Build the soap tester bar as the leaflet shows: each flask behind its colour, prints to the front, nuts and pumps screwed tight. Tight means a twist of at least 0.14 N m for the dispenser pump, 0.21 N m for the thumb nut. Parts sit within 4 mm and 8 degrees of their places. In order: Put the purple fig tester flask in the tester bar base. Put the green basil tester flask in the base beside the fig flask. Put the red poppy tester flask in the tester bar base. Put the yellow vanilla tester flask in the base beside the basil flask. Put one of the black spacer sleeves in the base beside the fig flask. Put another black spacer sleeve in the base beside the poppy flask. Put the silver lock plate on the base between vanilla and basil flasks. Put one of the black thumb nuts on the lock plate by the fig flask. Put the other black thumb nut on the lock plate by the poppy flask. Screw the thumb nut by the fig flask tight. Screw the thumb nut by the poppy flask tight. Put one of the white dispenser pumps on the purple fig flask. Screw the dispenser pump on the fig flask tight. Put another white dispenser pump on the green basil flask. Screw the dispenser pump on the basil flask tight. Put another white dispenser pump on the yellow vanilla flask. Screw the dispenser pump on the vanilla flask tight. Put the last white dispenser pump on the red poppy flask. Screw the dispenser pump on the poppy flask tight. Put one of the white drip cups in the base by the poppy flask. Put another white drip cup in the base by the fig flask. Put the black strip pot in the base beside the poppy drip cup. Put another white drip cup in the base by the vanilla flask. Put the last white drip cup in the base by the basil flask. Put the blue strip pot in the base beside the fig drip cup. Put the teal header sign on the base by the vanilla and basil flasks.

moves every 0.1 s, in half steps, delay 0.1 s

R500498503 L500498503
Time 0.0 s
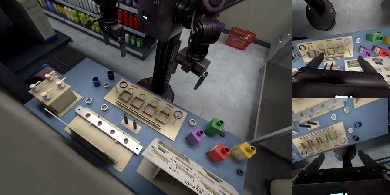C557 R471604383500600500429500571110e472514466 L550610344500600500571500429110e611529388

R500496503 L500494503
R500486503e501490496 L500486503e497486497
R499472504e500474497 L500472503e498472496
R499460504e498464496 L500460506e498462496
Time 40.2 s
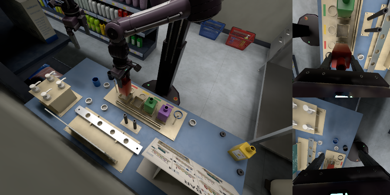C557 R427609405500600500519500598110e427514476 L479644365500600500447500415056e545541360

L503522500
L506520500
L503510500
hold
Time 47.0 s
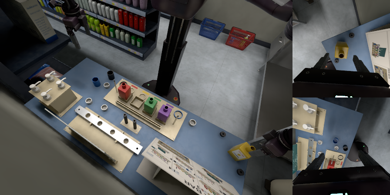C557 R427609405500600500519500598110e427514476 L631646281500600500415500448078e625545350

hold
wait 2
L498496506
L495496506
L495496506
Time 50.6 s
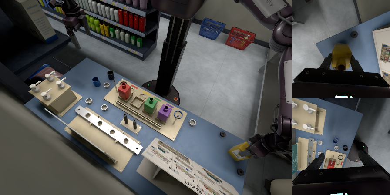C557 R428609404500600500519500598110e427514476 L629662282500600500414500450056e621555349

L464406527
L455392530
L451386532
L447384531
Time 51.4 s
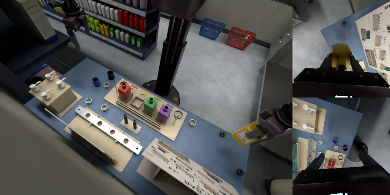C557 R427609405500600500519500598110e427514475 L611619292500600500412500452056e639536358

L425426544500536500500e486438501
L410434555500554500500e479442497
L400450561500570500500e471454491
L394468562500582500500
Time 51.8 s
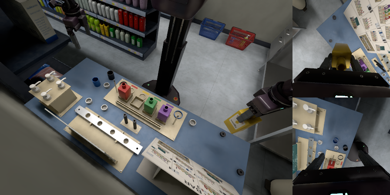C557 R428609405500600500519500598110e427514476 L595604300500600499402500478056e638525360

L391484562502592501500
L390494563502596501500
L387498564502598501500e437468475
L389498565502598501500e427464477
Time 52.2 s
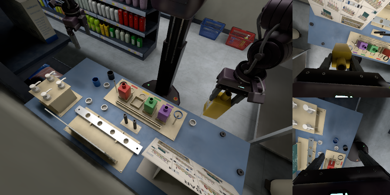C557 R427609405500600500519500598110e427514475 L572600313500600500410500544056e630519356

L389496565500598500500
L389498565500596500500
L389500565502596501500
L391504562502594501500e403476490
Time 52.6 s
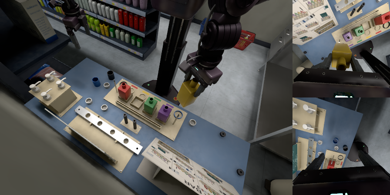C557 R427609405500600500519500598110e427514476 L547600327501600500464501593056e614511352

L392516560500588503500e397484493
L397534559502578501500e393498495
L406554554502564501500e392514497
L417572547500546503500
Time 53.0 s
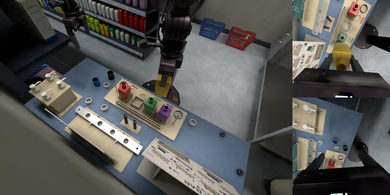C557 R427609405500600500519500598110e427514476 L523605340501600500530500595056e592508350

L431590541500528503500
L442602534499514502500
L451608529
L457602526
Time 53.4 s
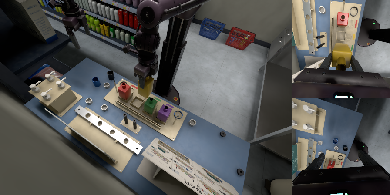C557 R427609405500600500519500598110e427514476 L506624349501600500553499585056e572517350

L463588521
L473570516
L488548508
L499532502
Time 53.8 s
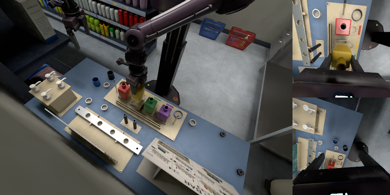C557 R427609405500600500519500598110e427514476 L498644354501600500553500585056e559531351

L504524498
L506518500
L504508501
hold
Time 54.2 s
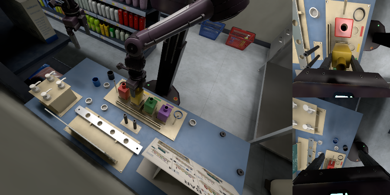C557 R427609405500600500519500598110e427514476 L497650354500600500553500585056e557535352

hold
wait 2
L503498500
L504498498
L505500497
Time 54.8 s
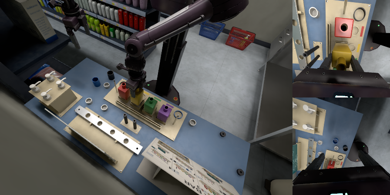C557 R427609405500600500519500598110e427514476 L497651354500600500553500585056e557535352

L507500498
L506498500
hold
hold
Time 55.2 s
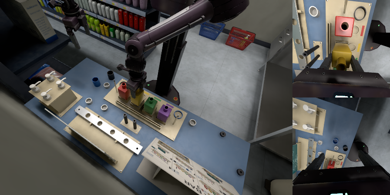C557 R427609405500600500519500598110e427514476 L498651353500600500553500585056e557536352

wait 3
L503508503
L503518503
L503526503
L503530503
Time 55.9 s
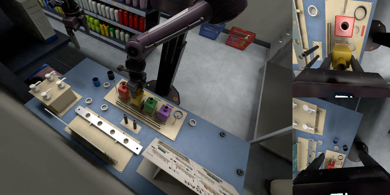C557 R427609405500600500519500598110e427514476 L498653353500600500553500585056e557537352

L503530500
L503526503500500500512
L503514500
hold
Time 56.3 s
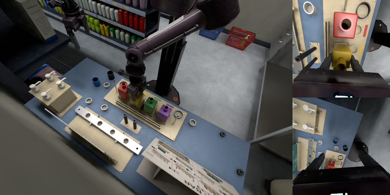C557 R427609405500600500519500598110e427514476 L497660354501600500553500585056e555542353

L503500500
hold
hold
hold
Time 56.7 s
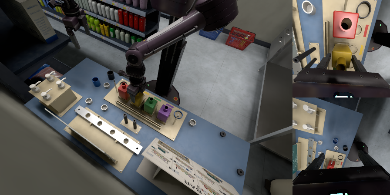C557 R427609405500600500519500598110e427514476 L497661353501600500553500585068e555542353

hold
L504470501
L504440501
L504414501
L503402503
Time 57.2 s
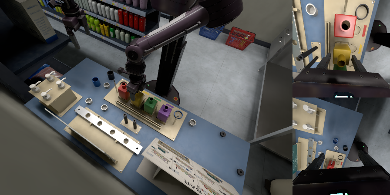C557 R427609405500600500519500598110e427514476 L497654353500600500553500585068e557538352

L502412501
L504434501
L504466501
L502488501
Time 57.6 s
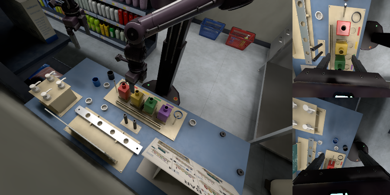C557 R427609405500600500519500598110e427514476 L498636354500600500553500585068e561526351

hold
hold
hold
L504500501 B505502500
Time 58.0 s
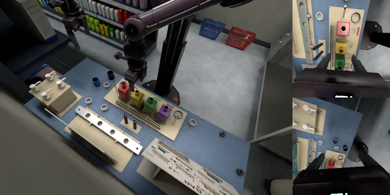C557 R427609405500600500519500598110e427514476 L497635354500600500553500585068e561526351

B513504500
B523507500
B530509500
B536511500
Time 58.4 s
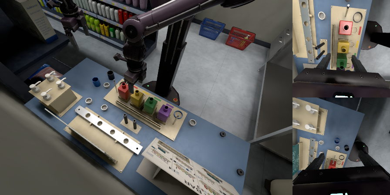C557 R426608401500600499519501598110e426514470 L496634349500600500553500585068e560526346

B540512500
B541513500
B539512500
B536510500
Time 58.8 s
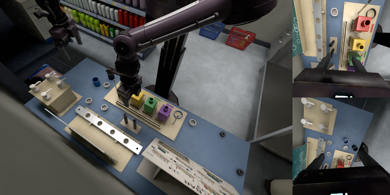C557 R421609382500600500519500598110e422514453 L491635330501600500553500585068e555526329

B531509500
B523507500
B514504500
hold
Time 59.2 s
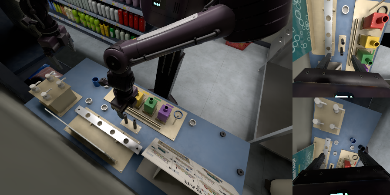C557 R417609368500600500519500598110e418514440 L487635317500600500553500585068e552526315

hold
hold
hold
hold
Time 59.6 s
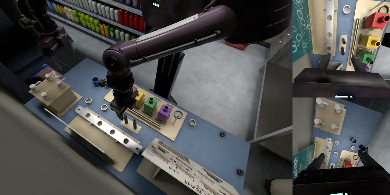C557 R417608368500600499519501598110e417514439 L487634317500600500553500585068e552526314

hold
hold
hold
hold
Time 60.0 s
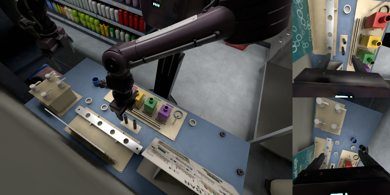C557 R417609367500600500519500598110e417514438 L487635316501600500553500585068e551526314

hold
L511510499500480500492
L518524497500454500478
L528538495500432500500
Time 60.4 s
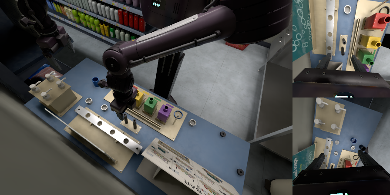C557 R417609368500600499519500598110e417514438 L488635316500600500548500588068e552527313

L531546495499416502472
L531552498499410502500
L524550500500414500470
L518538500500430500500
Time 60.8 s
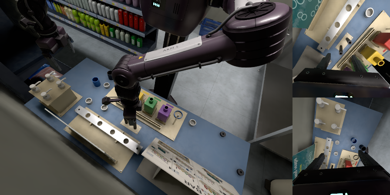C557 R417609367500600500519500598110e417514438 L494646315500600500490500599063e557537310

L511526499499452502500
L507514501499476502500
L504504501
L503498500500500500500
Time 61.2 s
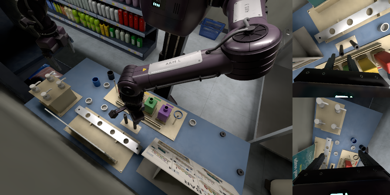C557 R417609368500600500519500598110e417514438 L496652315500600500453500588038e559544309

hold
L503502500
L502520501
L500542503
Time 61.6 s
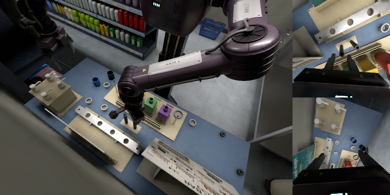C557 R417609368500600500519500598110e417514438 L496653315500600500453500588038e559544309

L500550503
L502544501500500500462
L502524501
L504506501
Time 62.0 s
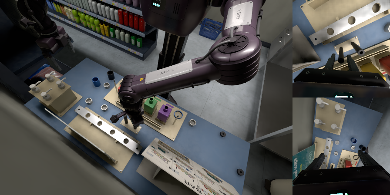C557 R417609367500600500519500598110e417514438 L495663315501600500453500588038e556550311

L504498501
hold
hold
hold
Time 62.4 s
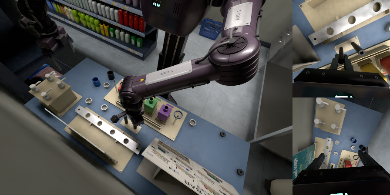C557 R417609367500600500519500598110e417514438 L496663315500600500453500588016e556551311

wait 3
L502498501
hold
hold
R522510487500518500495 L503476503
R543522474500538500484 L503454503e505470494
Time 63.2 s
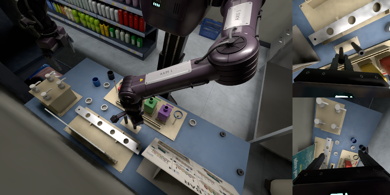C557 R417609367500600500521500598110e417514438 L495663315501600500453500588016e556551311

R565534458500558500500e496528441 L502442501e508462494
R581542449500572500473e497534424 L504440501502498501500e511466491
R589550442500582500500 L516446500500486500500
R592552439500586500479 L530454502500470500500
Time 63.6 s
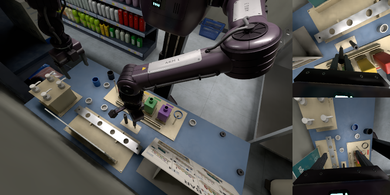C557 R432618357500600500563500578085e417519427 L496650315500600500451500587016e559543309

R595552439499586502500 L551456505500446500500
R595550439499586502489 L573454507500424500500
R596550440498588499500 L587454509501410498500
R595550442498588499489 L593452512501404498500
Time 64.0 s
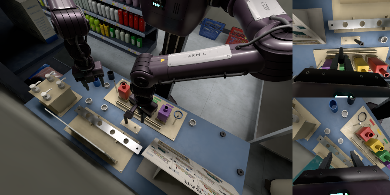C557 R452630344500600501597500523060e422527406 L508640316500600500417500556016e572540306

R591552441499588502500e557554412 L593450512500402500500e588476502
R589552440499586502491e566554414 L592450510500402500500e584462509
R585548444498582499500 L592450510501402498500e588456515
R577544450498574499500 L590452512501404498500e590468522
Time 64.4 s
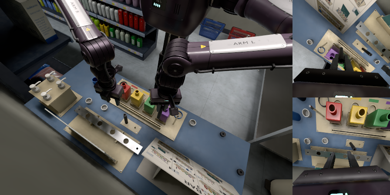C557 R472641330500600501591501459039e434539387 L528630318499600500401499485016e593535306

R557538465499556502500 L585454512501408498500e586472529
R537532479499538502500 L577460511501416498500e578480533
R514526493497520500500 L560480510501430498500e556498527
R500522500498506499500 L542502510501448498500
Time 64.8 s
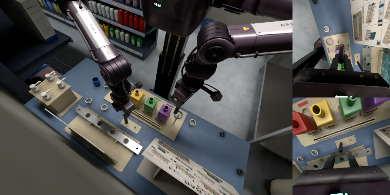C557 R484650322500600501569501428039e445549378 L546621320499600500431499427016e614529313

R495514503 L523516507500470497500
L509522502500488497500
L502524501
L502522501
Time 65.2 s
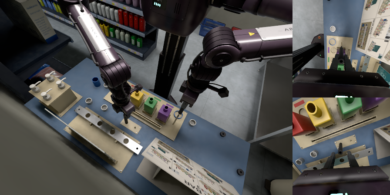C557 R483652323500600500568500427039e446551378 L550625321501600500447501415016e619532315

L502512504499500502500
hold
hold
hold
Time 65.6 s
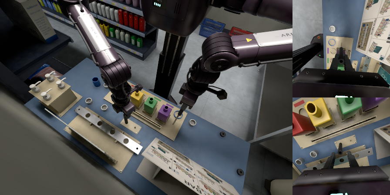C557 R484652323500600500568500427039e446551378 L551627321500600500447500415016e619533315

hold
hold
L497498503
R497498503 L495498503
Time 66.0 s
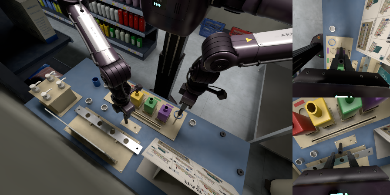C557 R483652322500600500568500427039e446551378 L551627321500600500447500415016e619533315

R496498505
hold
L499498504
hold
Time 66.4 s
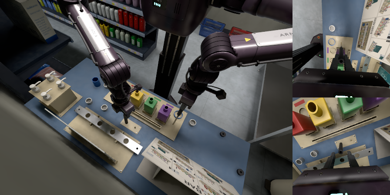C557 R483652323500600500568500427039e446551378 L550627321500600500447500415016e618533314

hold
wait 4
R498522506 L500502503
R496544507 L500506503
R498550506 L500508503
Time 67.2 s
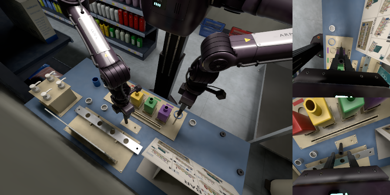C557 R483656323500600501568500427039e446552378 L550628321500600500447500415016e618533314

R499542502500500500461 L500510503
R500526503 L502512501
L503512500502500501500
L504514501502500504500
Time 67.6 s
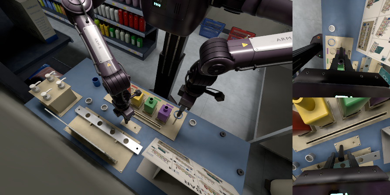C557 R483663323500600501569501427039e449557378 L550630320500600500447500415016e618534314

L506514502502500504500
L504514501
L502514501
L500508503
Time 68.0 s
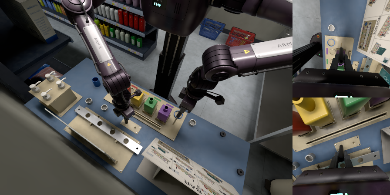C557 R483663323500600501569501427016e448557378 L551634320497600502447500415016e621536315

L500502503500500500500
hold
hold
hold
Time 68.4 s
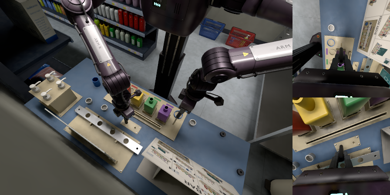C557 R483663323500600501569501427016e449557378 L551635320497600502447500415016e621536315

hold
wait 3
L498508506497500497500
L493520508497500495500
L495528506
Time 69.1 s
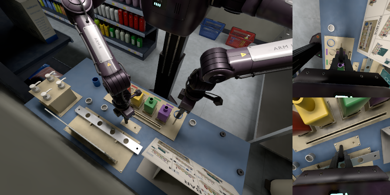C557 R483663323500600501569501427016e449557378 L551636320498600501447500415016e619536315

L496536505e474506488
L499550504498500499500e478516489
L499564504e479536490
L499570504e482544493
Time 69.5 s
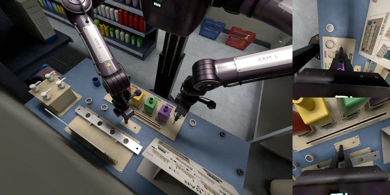C557 R483663323500600501568500427016e448557378 L550646321501600500447500415016e614539312

L499568504
L499554504
L499536504500500503514
L499518504
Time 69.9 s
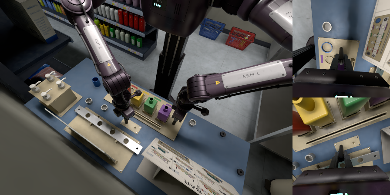C557 R483663323500600501569501427016e448557378 L550660321500600500447500415016e610547310

L499504504500500500500
hold
hold
hold
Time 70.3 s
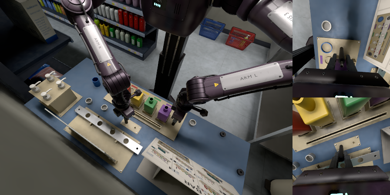C557 R483663323500600501568500427016e448557378 L550661321500600500447500415030e610548310

hold
hold
R499476504 L500476503
R499452504 L500454503
R499440504 L502446501
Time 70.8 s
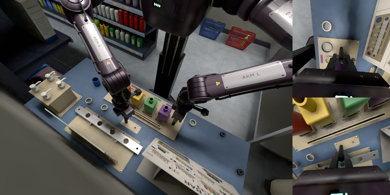C557 R483660323500600500568500427016e448557378 L550658321500600500447500415030e611547311

R499438507 L507450498
R494444516500502500500 L523462486
R488450532500508500500 L542478470500500500504
R480450560500534500500e450474539 L562500453e552490529
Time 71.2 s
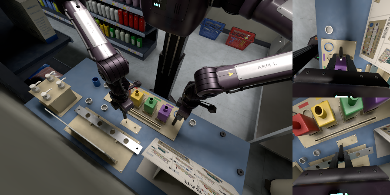C557 R482648325500600500567500426016e443550380 L554649318500600500447500415030e617543313

R471446586500560500500e437462554 L576518439500500500506e557500536
R463442601500578500500e434448564 L586526434
R461440606501586498500e442440574 L590528432
R461438609501590498500e451424579 L590528430
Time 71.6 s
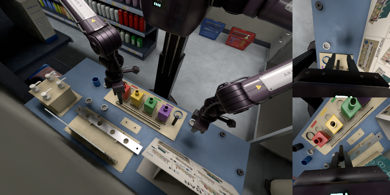C557 R475635343500600499526499404016e430541392 L571653304500600501447500415036e630543321

R461440609503590500500e458428585 L591528428498500499504e524514524
R465444599503582500500e464452588 L591526428e514510515
R471454589501570498500e475460584 L593528429500500500503
R477476570501548498500e484476565 L591528428
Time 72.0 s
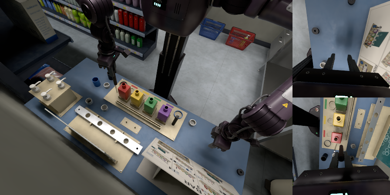C557 R467623365500600499464499407016e419528411 L592660288500600501447501415043e636545327

R483498551503526500500 L590528430
R488516529502512501500 L588526428
R494524513 L588526428498500499504
R498526506 L584524433
